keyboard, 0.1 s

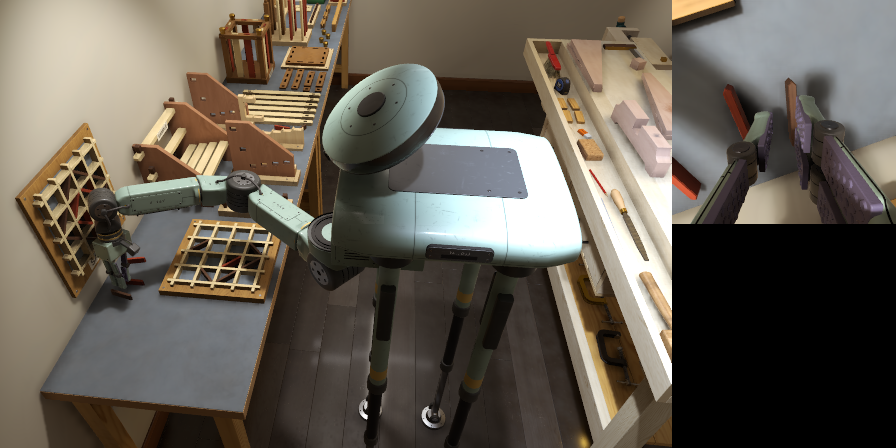R -616 1066 937, -4 99 -15, -40 -15 -90, 17. Base. Camera 1133, -1 68 74, 100 1 0

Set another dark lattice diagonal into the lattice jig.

> a3 f4 s1 q1
